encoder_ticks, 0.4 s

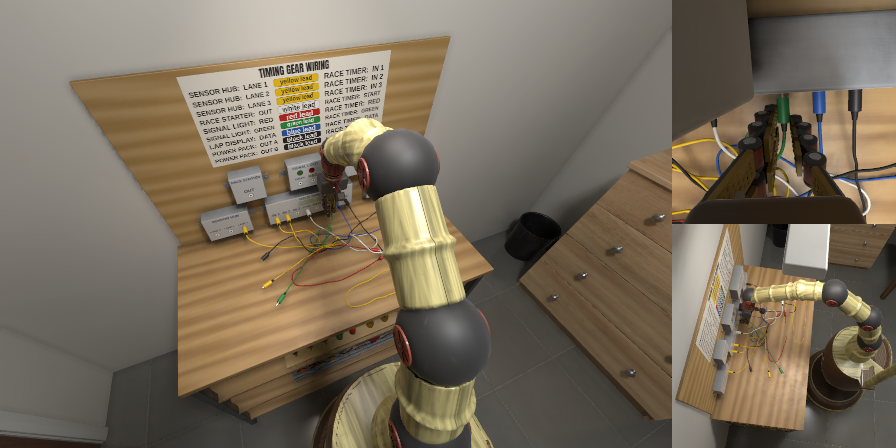R joints 7 21 25 77 2 47 -8, 712 -81 75, 16 0 -99, -1 -100 0, 12. Torso joints 66. Base. Head -22 48. Camera 50 161 777, 62 -25 -74, -37 -93 0
2131,2291,2336,2927,2067,2580,1960,12,66,0,0,2048,1801,2592

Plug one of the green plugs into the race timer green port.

2129,2293,2336,2925,2064,2574,1963,0,66,0,0,2048,1803,2592
